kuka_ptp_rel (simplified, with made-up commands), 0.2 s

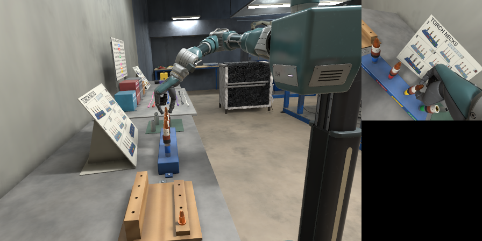R joints 114 72 -126 128 -124 51 -123, 472 -212 963, 0 0 -100, 98 20 0, 8, tips 15 31 124, 15 64 125, 6 44 74, -10 41 66, -22 39 59. Torso joints 701. Base. Camera 471 667 1180, -6 -96 -29, -100 8 -5

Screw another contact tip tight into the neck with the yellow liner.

PTP_REL {A1 -0.25, A2 -0.25, A3 0.22, A4 0.28, A5 -0.83, A6 0.90, A7 2.00}
GRIP(1.9)
SET_thumb({thumb_x -0.4, thumb_y 2.1, thumb_z 0.0})
SET_index({index_x 0.1, index_y -1.9, index_z 0.0})
